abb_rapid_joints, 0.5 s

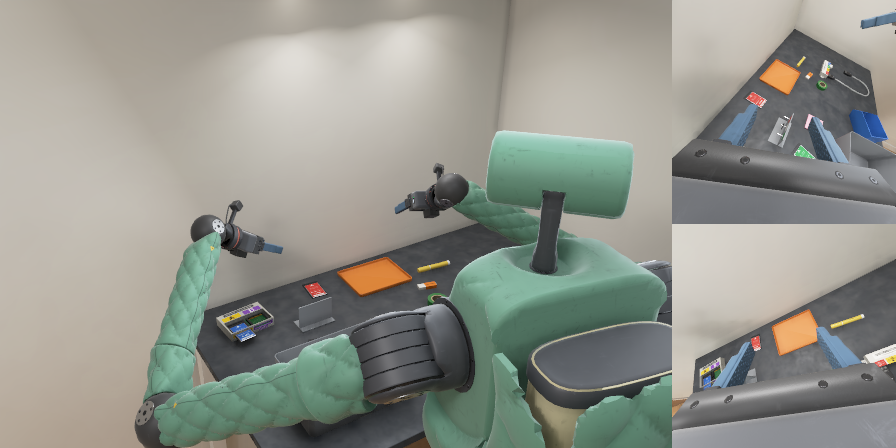R joints 53 38 -47 118 30 -82 -121, 840 -136 331, 78 14 -61, 4 -98 -17, 87. L joints 40 46 -25 97 -84 69 -34, 857 289 283, 33 -79 -52, -89 -44 11, 72. Torso joints 714. Base. Camera -660 577 1150, 84 -27 -46, -31 -95 -2
T_ROB_R: MoveAbsJ [53.2,37.9,-46.7,117.9,30.4,-82.4,-121.4], vmax, fine, tool0;
T_ROB_R: g_MoveTo 87.0;
T_ROB_L: MoveAbsJ [40.3,45.9,-25.3,97.4,-84.0,68.7,-34.2], vmax, fine, tool0;
T_ROB_L: g_MoveTo 72.0;
Set_torso [714.4];
Set_base [0.0,0.0,0.0];

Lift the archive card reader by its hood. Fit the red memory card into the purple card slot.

T_ROB_R: MoveAbsJ [55.3,27.9,-53.1,105.0,28.9,-82.8,-124.8], vmax, fine, tool0;
T_ROB_R: g_MoveTo 83.0;
T_ROB_L: MoveAbsJ [41.7,44.9,-29.3,90.1,-86.1,72.3,-43.8], vmax, fine, tool0;
T_ROB_L: g_MoveTo 64.4;
Set_base [0.0,-0.1,0.0];
